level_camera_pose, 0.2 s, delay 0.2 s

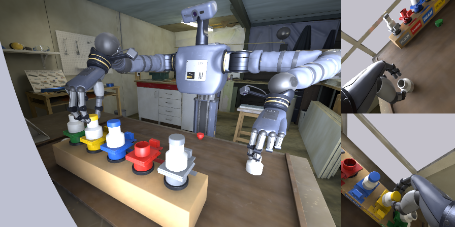R -222 134 412, -3 100 0, -36 -1 -93, 25, tips 15 25 125, 24 66 126, 5 64 126, -10 42 56, -22 41 51. L 261 248 410, 0 100 0, 66 0 75, 43, tips 15 -17 124, 24 -75 126, 7 -75 126, -10 -40 66, -21 -39 59. Base. Camera 321, 0 29 96, 100 0 0
R444533353497600500464499407025t500500500i500500500m500500500r500500500l500500500 L565562353500600500566500575043t500500500i500500500m500500500r500500500l500500500 B500500500

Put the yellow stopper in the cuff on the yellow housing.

R445529354497600500464499407043t500489500i500513500m500513500r500499503l500499502 L565566353500600500566500575029t500494500i500510500m500509500r500500499
